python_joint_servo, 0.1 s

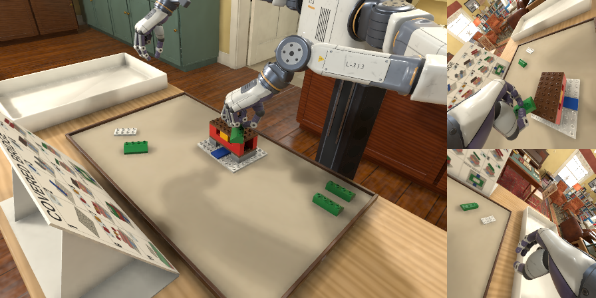R joints 93 40 -87 96 66 -69 48, 637 -138 181, 0 -1 -100, 98 21 0, 17, tips 15 30 124, 24 63 125, 7 63 125, -10 40 66, -21 39 60. L joints 82 77 -85 125 69 -57 31, 483 276 122, 0 0 -100, -93 38 1, 0, tips 18 -35 106, 19 -55 108, 7 -45 63, -10 -43 55, -22 -42 51. Torso joints 652. Base. Camera 729 860 519, -27 -76 -59, -95 31 3
right.servo_j([1.629, 0.693, -1.522, 1.670, 1.155, -1.203, 0.835])
right.gripper.move(0.017)
right.move_thumb(0.015, 0.030, 0.124)
right.move_index(0.024, 0.063, 0.125)
right.move_middle(0.007, 0.063, 0.125)
right.move_ring(-0.010, 0.040, 0.066)
right.move_little(-0.021, 0.039, 0.060)
left.servo_j([1.439, 1.348, -1.476, 2.187, 1.208, -0.995, 0.549])
left.gripper.move(0.000)
left.move_thumb(0.018, -0.035, 0.106)
left.move_index(0.019, -0.055, 0.108)
left.move_middle(0.007, -0.045, 0.063)
left.move_ring(-0.010, -0.043, 0.055)
left.move_little(-0.022, -0.042, 0.051)
torso.move(0.652)
base.move(0.000, 0.000, 0.000)

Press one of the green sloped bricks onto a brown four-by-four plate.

right.servo_j([1.628, 0.693, -1.522, 1.669, 1.155, -1.202, 0.835])
right.move_middle(0.007, 0.063, 0.126)
right.move_ring(-0.010, 0.041, 0.065)
left.servo_j([1.443, 1.187, -1.475, 2.256, 0.960, -1.246, 1.088])
left.move_thumb(0.018, -0.040, 0.104)
left.move_index(0.020, -0.051, 0.106)
left.move_ring(-0.011, -0.044, 0.055)
